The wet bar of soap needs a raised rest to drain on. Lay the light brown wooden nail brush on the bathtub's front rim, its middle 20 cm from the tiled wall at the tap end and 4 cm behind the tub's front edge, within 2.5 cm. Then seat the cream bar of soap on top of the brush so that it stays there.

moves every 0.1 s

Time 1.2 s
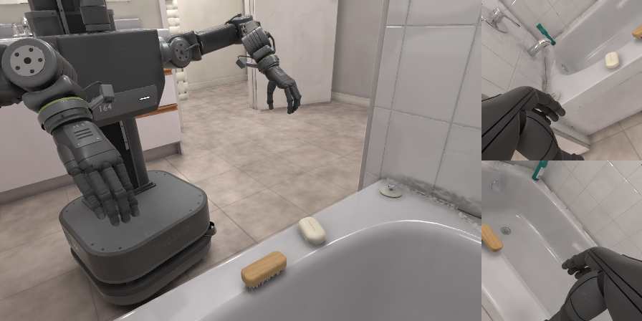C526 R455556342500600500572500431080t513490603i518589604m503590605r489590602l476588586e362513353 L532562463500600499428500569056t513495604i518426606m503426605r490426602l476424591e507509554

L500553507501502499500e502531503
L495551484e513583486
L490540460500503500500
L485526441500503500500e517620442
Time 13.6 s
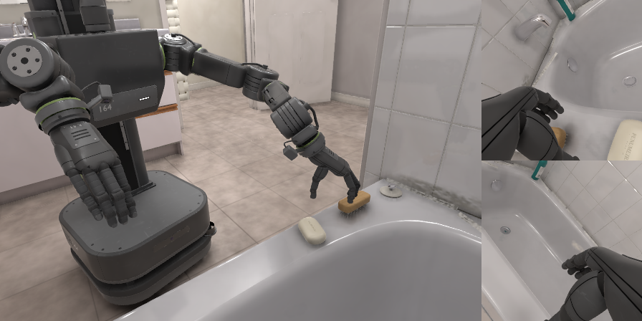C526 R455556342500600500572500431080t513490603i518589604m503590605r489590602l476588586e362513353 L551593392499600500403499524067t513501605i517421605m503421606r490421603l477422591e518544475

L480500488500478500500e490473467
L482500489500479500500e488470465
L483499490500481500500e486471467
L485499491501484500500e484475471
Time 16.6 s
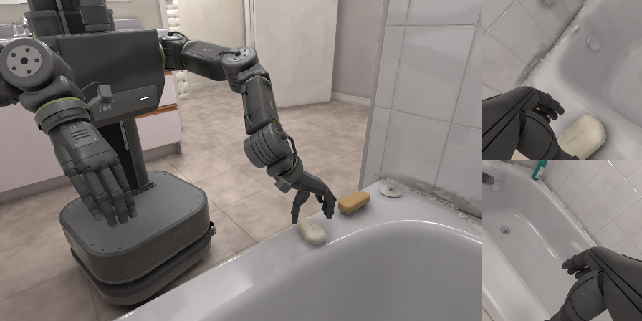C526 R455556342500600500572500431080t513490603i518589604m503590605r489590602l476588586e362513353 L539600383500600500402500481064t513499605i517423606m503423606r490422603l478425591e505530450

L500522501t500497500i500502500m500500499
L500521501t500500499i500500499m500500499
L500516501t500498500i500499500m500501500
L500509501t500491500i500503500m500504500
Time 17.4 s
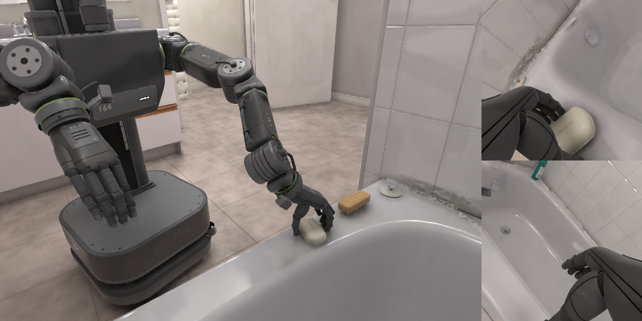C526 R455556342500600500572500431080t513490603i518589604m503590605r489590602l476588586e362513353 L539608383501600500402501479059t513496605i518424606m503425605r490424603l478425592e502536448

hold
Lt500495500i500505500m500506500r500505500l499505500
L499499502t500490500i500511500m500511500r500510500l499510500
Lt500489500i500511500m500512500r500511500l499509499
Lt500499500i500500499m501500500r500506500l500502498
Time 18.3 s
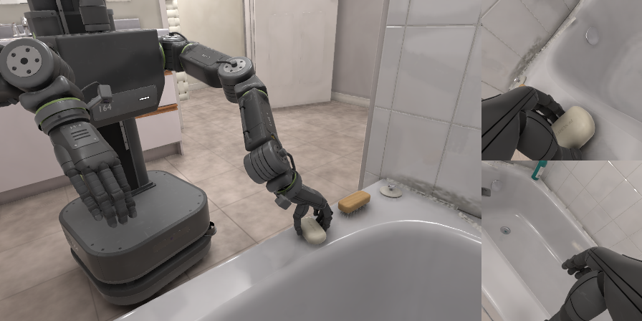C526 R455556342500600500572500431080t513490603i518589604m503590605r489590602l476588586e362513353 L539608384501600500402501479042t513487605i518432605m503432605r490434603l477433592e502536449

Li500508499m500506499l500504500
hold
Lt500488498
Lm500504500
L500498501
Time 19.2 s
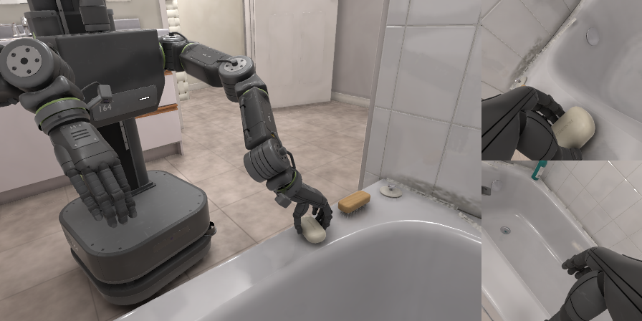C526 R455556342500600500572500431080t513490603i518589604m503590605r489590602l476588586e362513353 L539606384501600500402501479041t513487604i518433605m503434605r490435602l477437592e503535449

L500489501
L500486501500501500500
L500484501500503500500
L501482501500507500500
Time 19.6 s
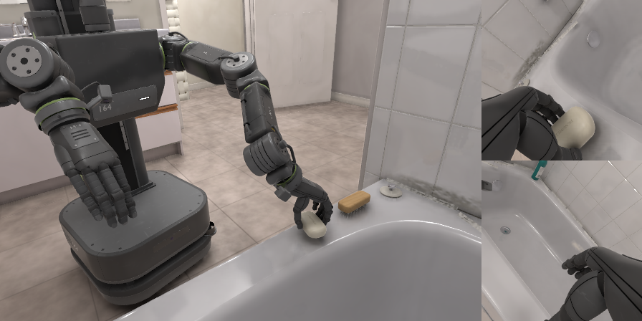C526 R455556342500600500572500431080t513490603i518589604m503590605r489590602l476588586e362513353 L539603384501600500402501480041t513487604i518433605m503434605r490435602l477437592e504533450

L502480502500510500500e513483511
L504478504500513501500e517481516
L506478506500516501500e519480519
L510479508500518501500e520480523
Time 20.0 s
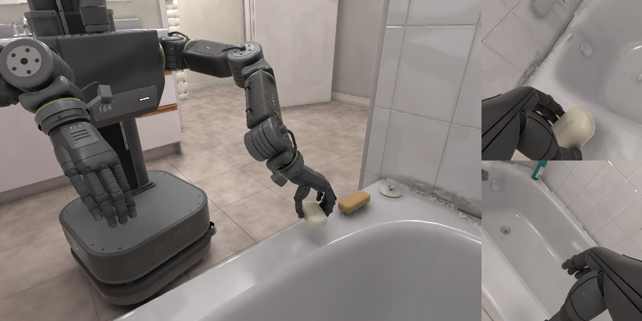C526 R455556342500600500572500431080t513490603i518589604m503590605r489590602l476588586e362513353 L540596384500600500400500494041t513487604i518433605m503434605r490435602l477437592e509527455

L514481510500521500500
L517485512500522500500
L519489513500523500500
L521493514499524501500
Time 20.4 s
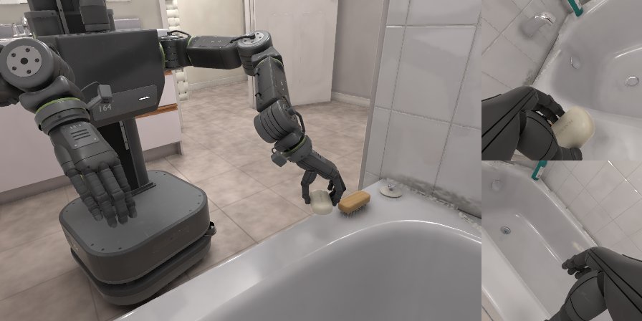C526 R455556342500600500572500431080t513490603i518589604m503590605r489590602l476588586e362512353 L545591388500600500402500518041t513487604i518433605m503434605r490435602l477437592e516521464

L522495514499525501500
L522497515499525500500
L521498515500525500500e513499526
L521499515500525500500e511498524
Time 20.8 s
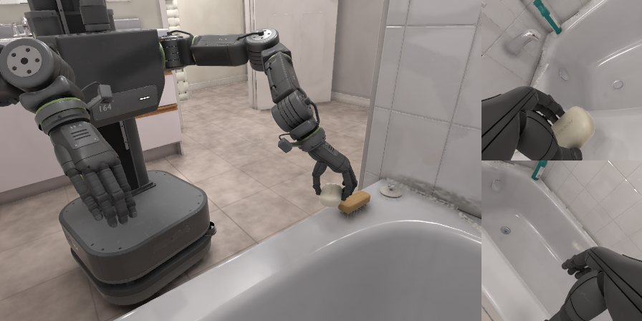C526 R455556342500600500572500431080t513490603i518589604m503590605r489590602l476588586e362512353 L552590393500600500411500545041t513487604i518433605m503434605r490435602l477437592e521520475

L522499514500525500500
L522499514500524500500
L521499514500522500500
L520499514499520500500
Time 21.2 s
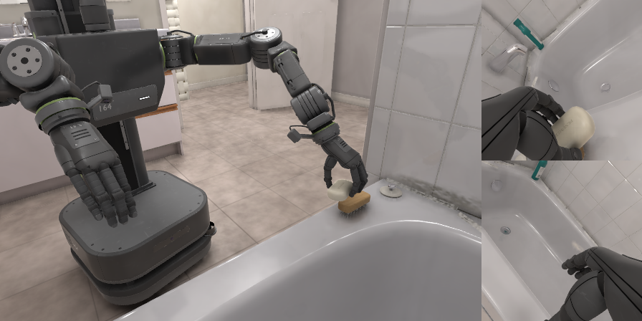C526 R455556342500600500572500431080t513490603i518589604m503590605r489590602l476588586e362512353 L559590397500600501427499568041t513487604i518433605m503434605r490435602l477437592e524520482

L520499513499518500500
L518500513499516500500
L516501511500513500500
L515502511500511500500
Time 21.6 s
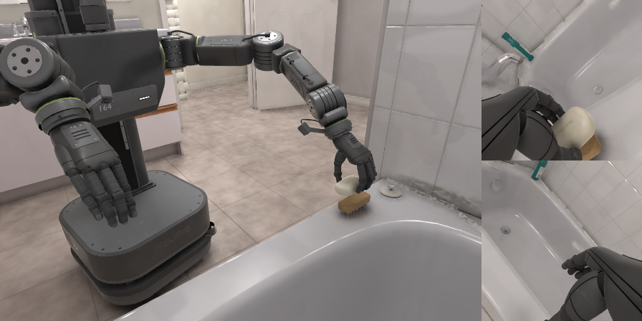C526 R455556342500600500572500431080t513490603i518589604m503590605r489590602l476588586e362512353 L565591402499600500441500581041t513487604i518433605m503434605r490435602l477437592e525523487

L513502509500509500500
L511504508500506500500
L510504507
L507506505
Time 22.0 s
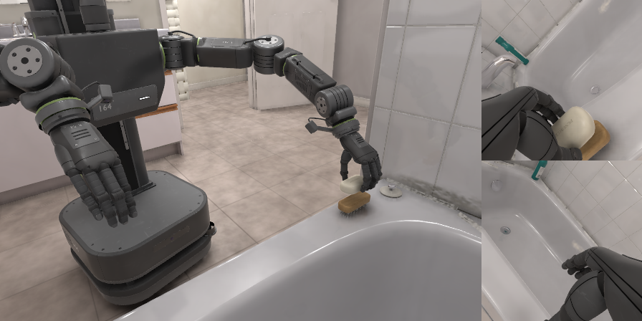C526 R455556342500600500572500431080t513490603i518589604m503590605r489590602l476588586e362512353 L569592404499600500448499585041t513487604i518433605m503434605r490435602l477437592e525526488

L504506504500501500500
L502506502t499488498m501505499
L501505502
L500504501
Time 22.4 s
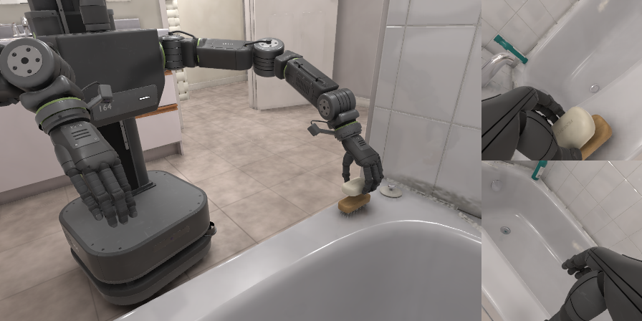C526 R455556342500600500572500431080t513490603i518589604m503590605r489590602l476588586e362512353 L570594405499600500449499586041t513487604i518433605m504434605r490435602l477437592e525528488

hold
L499501500
hold
hold
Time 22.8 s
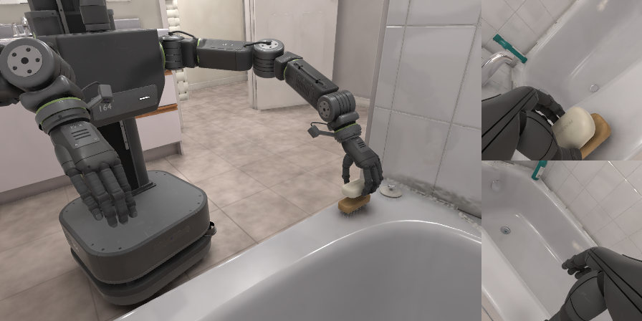C526 R455556342500600500572500431080t513490603i518589604m503590605r489590602l476588586e362512353 L570595405499600500449499586041t513487604i518434605m504434605r490435602l477437592e525528488

hold
L499502501
L499505501499500499500
L499508501
L500509501
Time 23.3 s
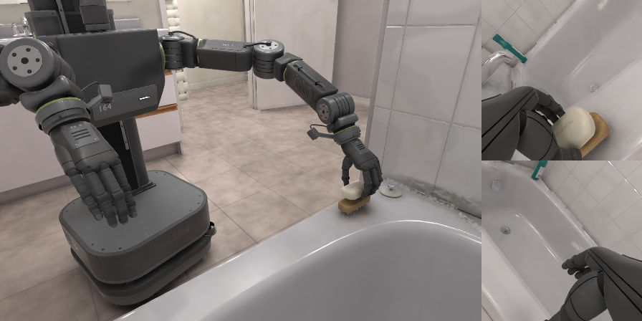C526 R455556342500600500572500431080t513490603i518589604m503590605r489590602l476588586e362512353 L570597405500600500449500586041t513487604i518434605m504434605r490435602l477437592e525529488

L500508501
L499506501
L499503501
hold
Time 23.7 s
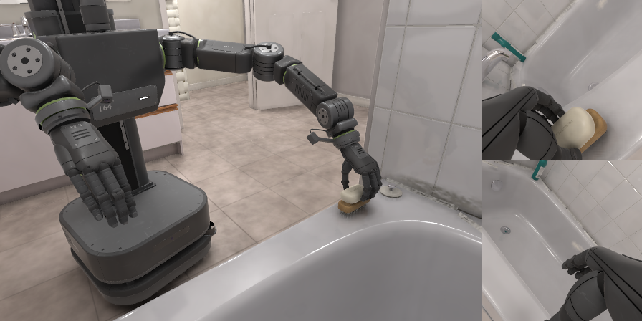C526 R455556342500600500572500431080t513490603i518589604m503590605r489590602l476588586e362512353 L570599405500600500449500586041t513487604i518434605m504434605r490435602l477437592e525531487

hold
hold
Lt500494500i500503500m500502500r500501500
L499498500t500501500i499500500m500501500r500501500
Li500499500m500499500r500499500l500499500
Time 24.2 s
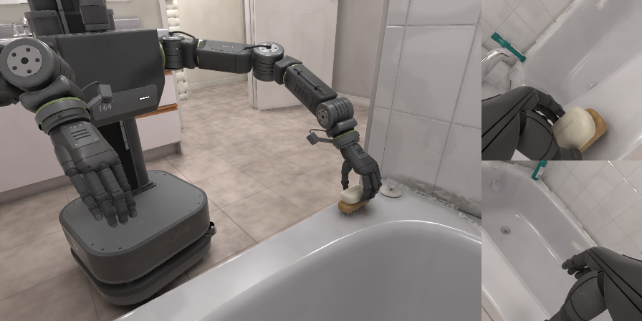C526 R455556342500600500572500431080t513490603i518589604m503590605r489590602l476588586e362512353 L570599405500600500449500586042t513488605i518433605m504434605r490435602l477437592e525531487

Lt500501500i500498500m500498500r500498500l500498500
Lt500501500i500497500m500497500r500497500l500497500
L500498501t500502500i500497500m500497500r500497500l500496500
L500493501t500508500i500492500m500492500r500491500l500488500
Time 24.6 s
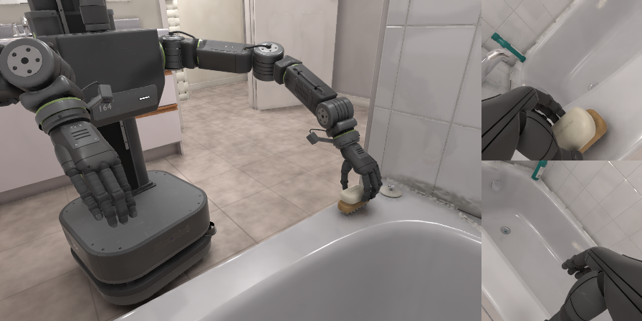C526 R455556342500600500572500431080t513490603i518589604m503590605r489590602l476588586e362512353 L570599405500600500449500586047t513490605i518430605m504431605r489432602l477434592e525530487

L499485501t500513500i500488500m500488500r500486500l500486498e502489500
L498470501t500516499i500484499m500484499r500484500l500486496
L495457502t500514499i500488499m500486500r500486500l500489495
L487447505
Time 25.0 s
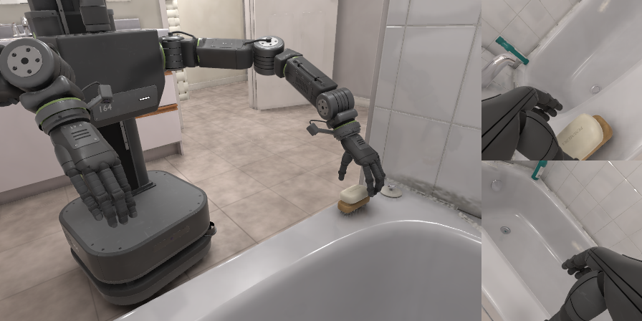C526 R455556342500600500572500431080t513490603i518589604m503590605r489590602l476588586e362513353 L570591405500600500449501586081t513507604i518413605m504414605r489414602l477417589e526525489

L479445507
L475450509
L475458509
L480470507e500481514
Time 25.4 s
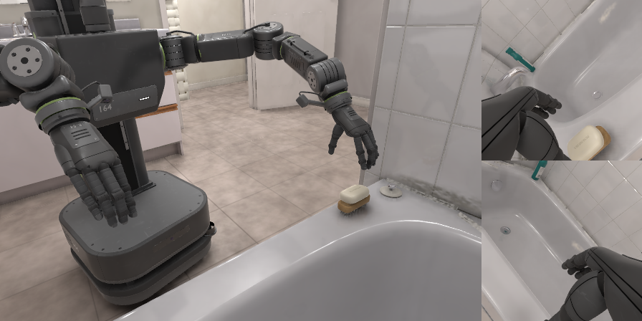C526 R455556342500600500572500431080t513490603i518589604m503590605r489590602l476588586e362513353 L563575408501600499449501586081t513510603i518411604m504410606r489410602l477413586e526516497

L486479505l500499500
L492489503
L496495502
L498498501
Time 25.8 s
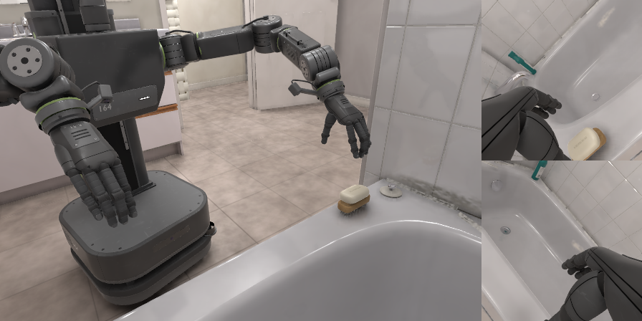C526 R455556342500600500572500431080t513490603i518589604m503590605r489590602l476588586e362512353 L559570409500600500449501586081t513510603i518411604m504410606r489410602l477413586e526512500

hold
hold
hold
hold
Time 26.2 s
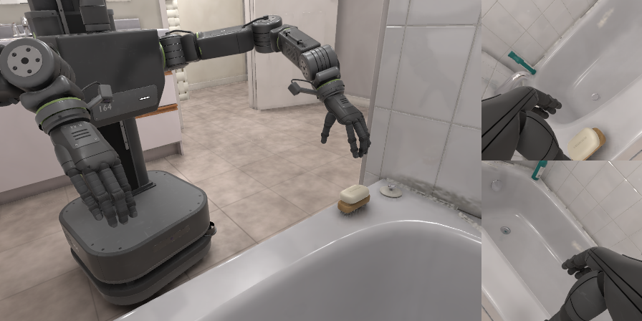C526 R455556342500600500572500431080t513490603i518589604m503590605r489590602l476588586e362512353 L559569409500600500449500586081t513510603i518411604m504410606r489410602l477413586e526512500

hold
hold
hold
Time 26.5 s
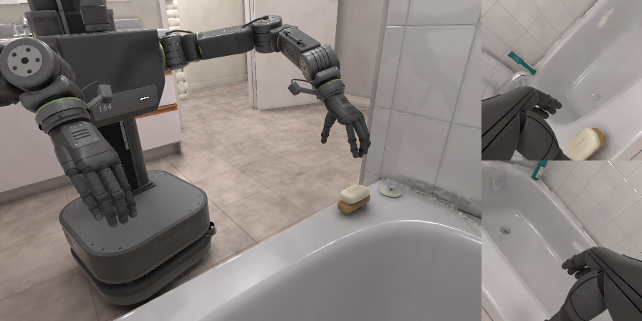C526 R455556342500600500572500431080t513490603i518589604m503590605r489590602l476588586e362512353 L559569409500600500449500586081t513510603i518411604m504410606r489410602l477413586e526512500

hold
hold
hold
hold
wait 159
done
